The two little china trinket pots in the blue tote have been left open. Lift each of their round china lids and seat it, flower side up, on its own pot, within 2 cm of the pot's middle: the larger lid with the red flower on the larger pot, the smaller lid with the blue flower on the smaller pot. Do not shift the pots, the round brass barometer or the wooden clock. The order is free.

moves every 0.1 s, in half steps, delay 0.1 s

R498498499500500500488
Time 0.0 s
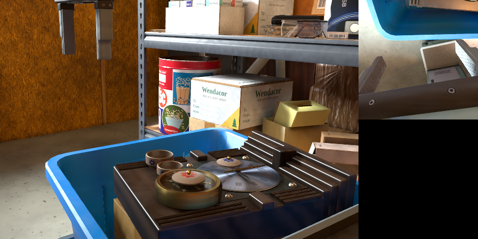C514 R461513408500600500565500424110e450415333

R508504494
R524512486500500500466
R547524474
R565534466500500500475
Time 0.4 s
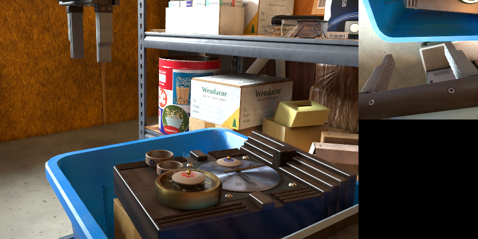C514 R464515406500600500565500424076e451415332

R575540461
R577542458500500500477
R579544459
R579544459500500500496
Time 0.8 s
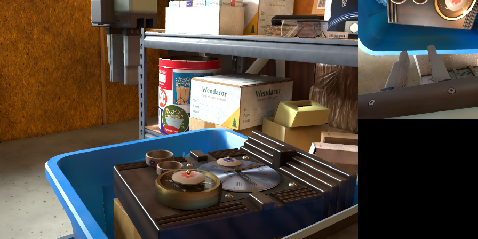C514 R479524398500600500565500424030e457416331

R576546459
R576548459
R570548462
R561544468
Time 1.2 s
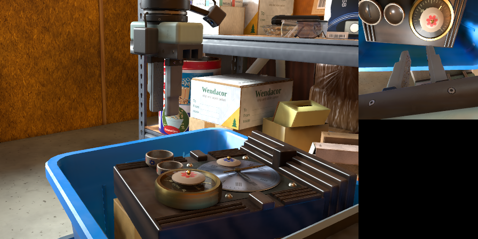C514 R495534390499600500565500424026e466418332

R545536475
R530524483
R516514490
hold
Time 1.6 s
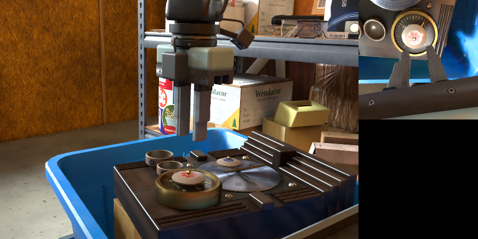C514 R504541385499600500565500424026e473422333

hold
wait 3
R497496500
hold
hold
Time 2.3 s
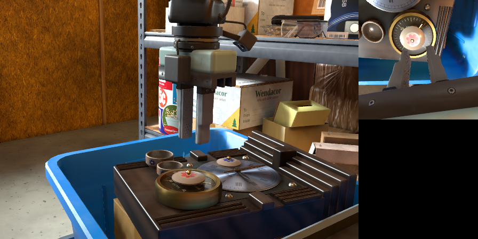C514 R504541385500600500565500424026e474422333

R498498499
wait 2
R497506500
R496518505
R494536508
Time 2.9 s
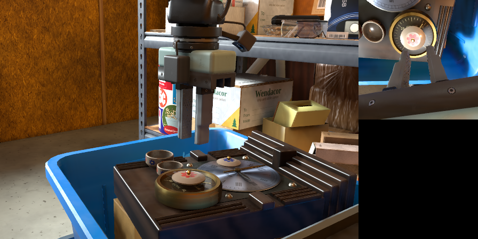C514 R504542385500600500565500424026e474422333

R493552512
R494552510
R495542506
R497528500
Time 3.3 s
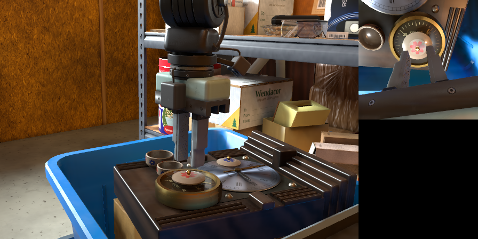C514 R503552387500600500565500424026e475428338

R498516499
R498508499
hold
hold
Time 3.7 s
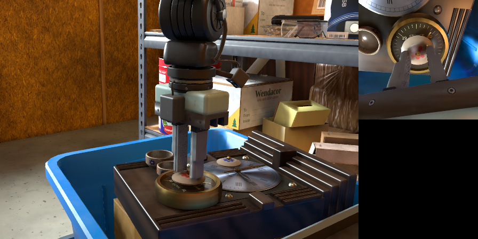C514 R503555387500600500565500424026e476431340

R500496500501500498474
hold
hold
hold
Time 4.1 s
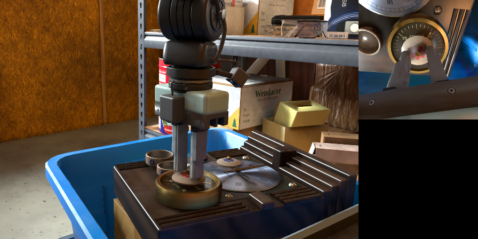C514 R503555388500600500565500424012e476430340

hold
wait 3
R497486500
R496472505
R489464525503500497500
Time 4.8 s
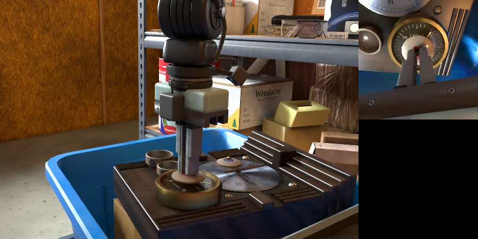C514 R503554388500600500565500424006e476430340

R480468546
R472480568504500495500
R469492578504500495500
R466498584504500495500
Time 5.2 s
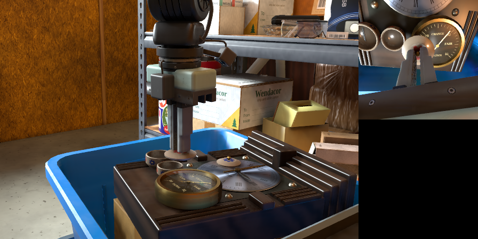C514 R499548398503600502565500424008e472429341

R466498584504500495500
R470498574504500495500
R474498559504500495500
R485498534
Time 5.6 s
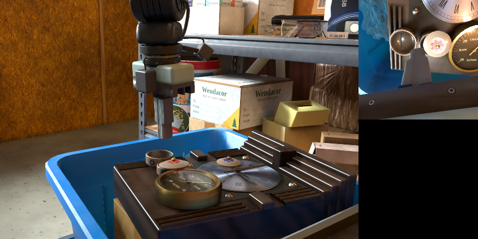C514 R493548414506600504565500424000e466436349

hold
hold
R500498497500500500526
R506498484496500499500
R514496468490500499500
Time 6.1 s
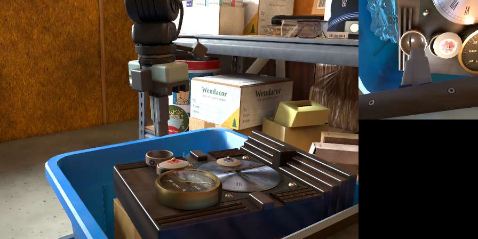C514 R491548417506600505565500424000e464438351

R523494454486500498500
R524496450484500497500
R520498457486500498500
R512498471490502499500
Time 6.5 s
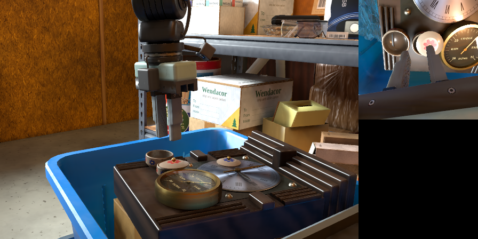C514 R495548409507600496565492424026e465437350

R506496484
R499498494498500499500
hold
hold
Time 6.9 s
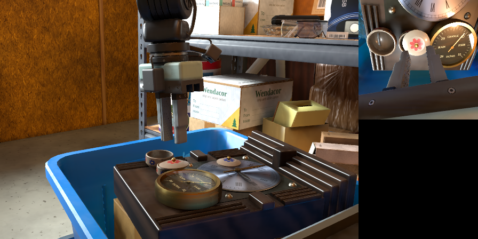C514 R497548405508599492564489424026e465436349

R500512500
R498526499
R498536499
R498534499
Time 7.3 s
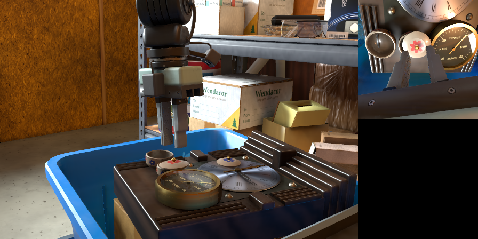C514 R497551405508599491565488425026e465438351

R500526500
R501514498500500500500
hold
R498500499
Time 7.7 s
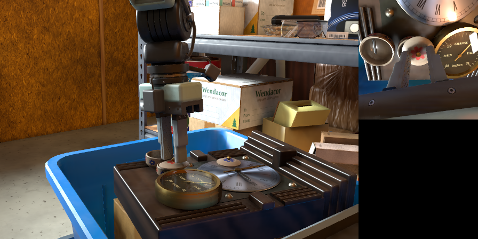C514 R497556405508599491565488425026e466441353

hold
hold
R498498499500500500474
hold
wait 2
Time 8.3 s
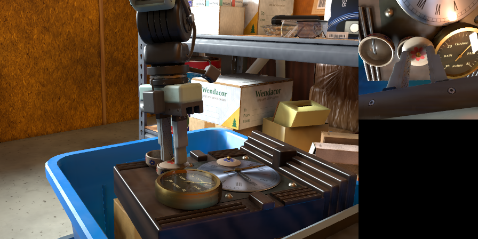C514 R497557405508599491565488425015e466441353

hold
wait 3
R498484499503500500500
R497468503506500499500
R488460524510500501500
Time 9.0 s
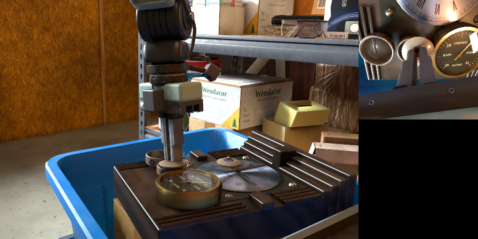C514 R497555405508599492565489424006e466441352

R478464545513500500500
R472476558513500500500
R472488558511500499500
R480498543508498499500
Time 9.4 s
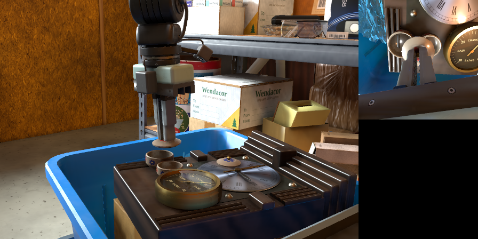C514 R493549415507600500565496424006e464438351

R487498528507498501500
R494498513504500501500
hold
hold
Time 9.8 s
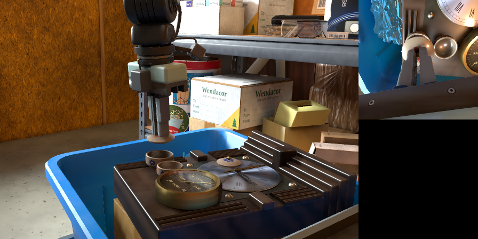C514 R491549420507600504565499424006e463440353

hold
R498516499501500498500
R497532497503500497500
R495534496
R497522497
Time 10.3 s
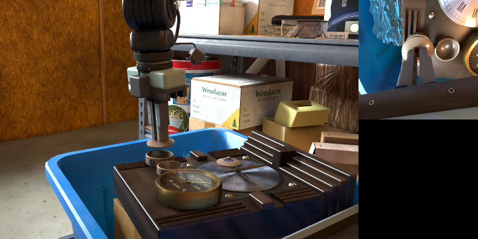C514 R491553420508600505565499424006e463441354

R497512497
R495504496499500502500
R497500497492500509500
R500502497487500515500
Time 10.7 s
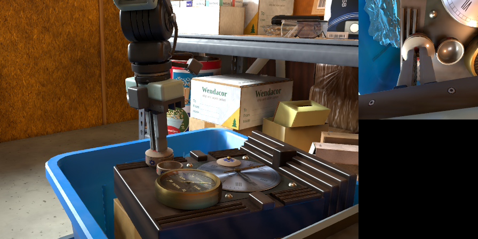C514 R490556419508600505565499424006e463443355

R501502498490500512500
hold
hold
hold
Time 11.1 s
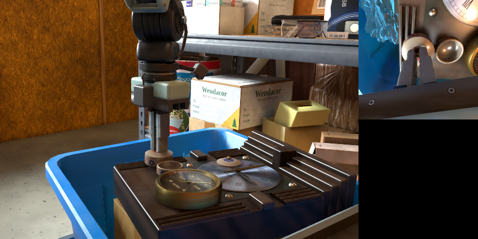C514 R490557419501600499565499424006e467447356

hold
hold
R500500500
hold
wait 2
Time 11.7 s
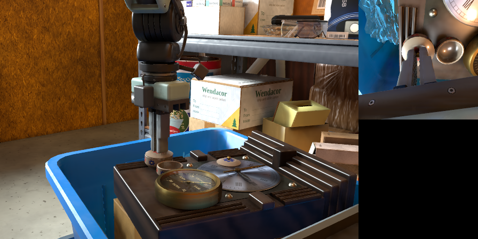C514 R491557419501600499565499424006e467447356

R498498499500500500514
hold
hold
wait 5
R506478499500500500506
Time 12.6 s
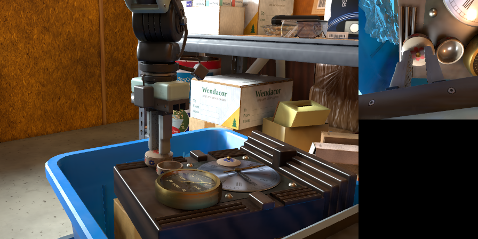C514 R490557419501600499565499424020e467447356

R517460498
R548462499
R579478499
R599492500
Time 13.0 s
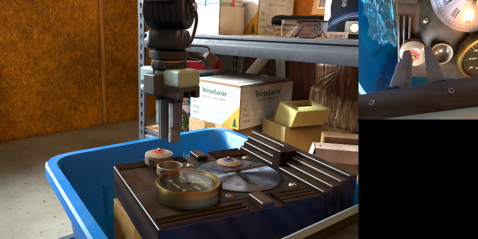C514 R497551419501600499565499424023e469445354

R601496501502500501500
R592500499
R578498497
R555498499
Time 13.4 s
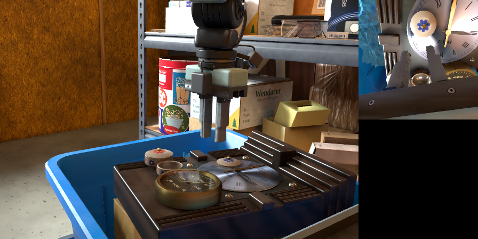C514 R517551419500600499565500424026e480452353

R540498499501500498500
R520500501
hold
hold
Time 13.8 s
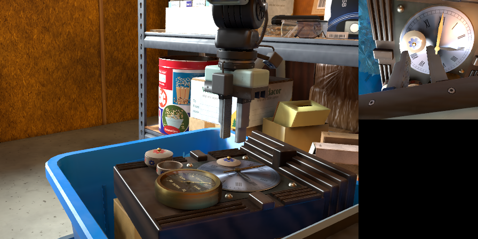C514 R524551419500600500565500424026e485456353

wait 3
R497496500
hold
hold
R498498499
hold
R498500499
R497516503
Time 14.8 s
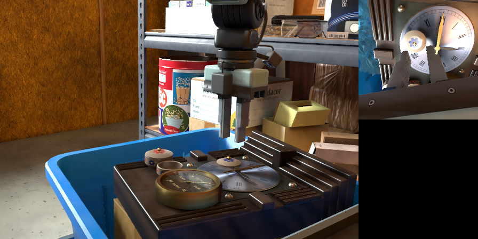C514 R524551419500600500565500424026e485456353

R495532506
R494542508
R496540505
R499530502
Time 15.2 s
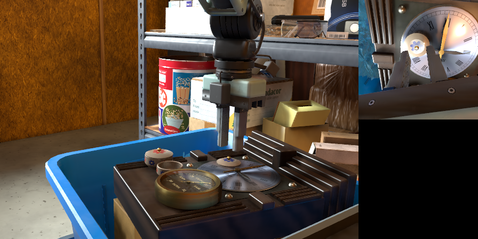C514 R523556421500600500565500424026e485460354

R500518500
hold
hold
R498498499
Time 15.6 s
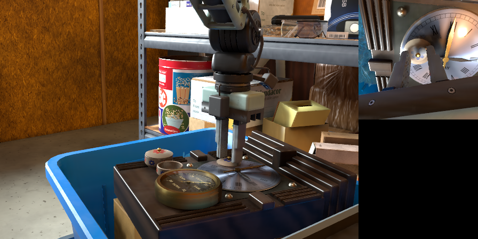C514 R523561421500600500565500424026e485463355

hold
R498498499500500500474
hold
hold
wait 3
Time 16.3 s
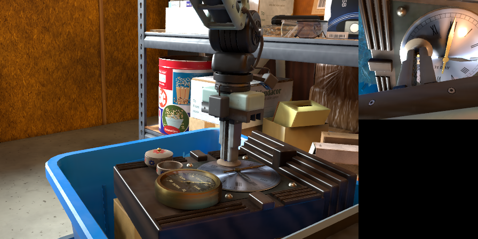C514 R523561421500600500565500424006e485463355

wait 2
R500484500
R498470499501500498500
R491450495503500497500
R478442489503500497500
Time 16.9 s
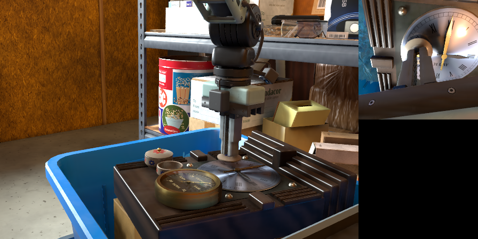C514 R523557421501600500565500424006e485461355

R451454477504500495500
R427476465504500495500
R414492459504500495500
R417496459503500497500
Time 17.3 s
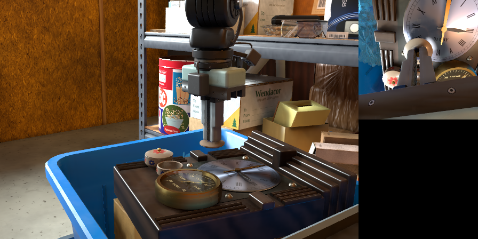C514 R512550416504600503565500424006e478447351

R426498464503500497500
R439498470503500497500
R457498480
R472498487501500498500
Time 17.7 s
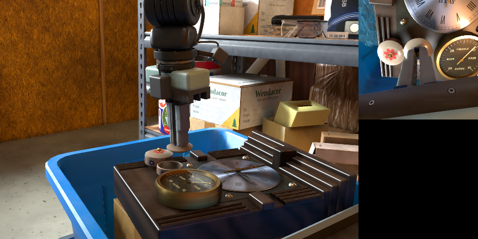C514 R499550409506600505565500424006e469436348

R487498494
hold
R498498499
hold
R498500499
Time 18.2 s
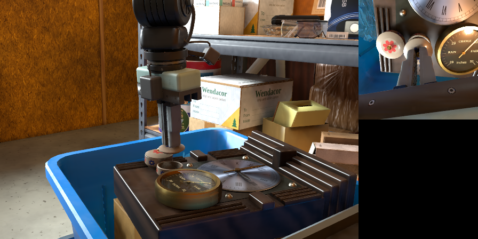C514 R496550408507600506565500424006e467434347

R498516499501500498500
R497530497503500497500
R495532496
R497522497
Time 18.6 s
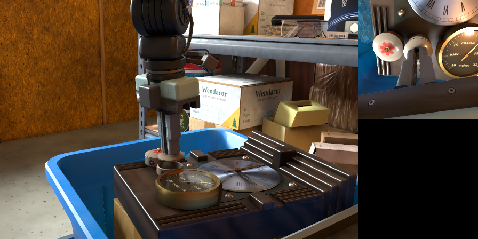C514 R496554408508599507565500424006e467435348

R497512497500500500500
R495504496497500503500
R495502496492500509500
R498502499488500514500
